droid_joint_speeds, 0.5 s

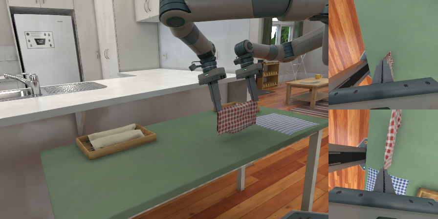R joints 67 10 -82 103 87 -97 2, 422 53 160, -31 0 -95, 95 -1 -31, 2. L joints 95 54 -119 119 97 -75 -30, 424 305 159, -30 0 -95, 95 0 -30, 2. Torso joints 740. Base. Camera -260 1013 413, 82 -51 -25, -54 -84 -5

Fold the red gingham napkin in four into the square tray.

[0.00, 0.00, 0.00, -0.01, 0.00, 0.00, -0.01, 0.97, -0.01, 0.00, 0.00, -0.02, 0.01, 0.00, -0.02, 0.99, 0.000, 0.000, 0.000, 0.000]
